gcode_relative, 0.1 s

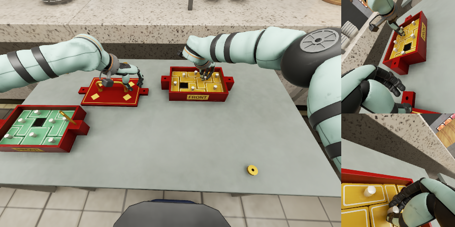R 690 -128 47, 0 -1 -100, 64 -77 0, 7, tips 12 29 104, 20 49 106, 5 49 105. L 580 161 92, 0 0 -100, -70 72 0, 22, tips 12 -22 105, 20 -57 106, 5 -57 105. Base. Camera 203 4 473, 56 3 -83, 4 -100 -1

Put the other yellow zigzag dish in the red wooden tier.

T1 G91 G1 X0.0 Y0.0 Z0.0 A0.0 B0.0 C0.0 S11.6
T1 M100 (thumb) -0.1 -2.0 0.5
T1 M100 (index) 0.2 1.5 0.2
T1 M100 (middle) 0.0 1.5 0.3
